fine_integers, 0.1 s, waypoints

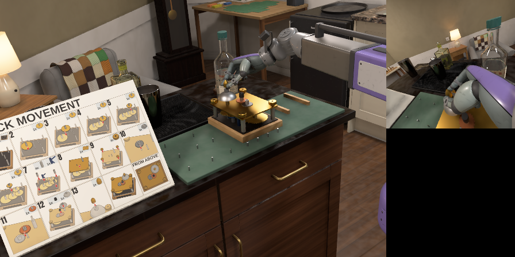R 719 332 156, -35 74 -57, 91 41 -3, 0, tips 14 36 122, 16 62 122, 7 33 77, -8 30 70, -18 31 62. Base. Camera -411 626 599, 88 -13 -45, -21 -97 -12
71939,33199,15648,-12361,-18781,-6061,0,1442,3552,12188,1569,6247,12225,660,3341,7725,-838,2959,6959,-1757,3081,6208,0,0,0

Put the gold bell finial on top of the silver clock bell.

71939,33232,15321,-12368,-18780,-6056,0,1539,4048,12025,1648,5811,12153,660,3346,7702,-789,2947,6745,-1604,3111,6170,40,-70,1
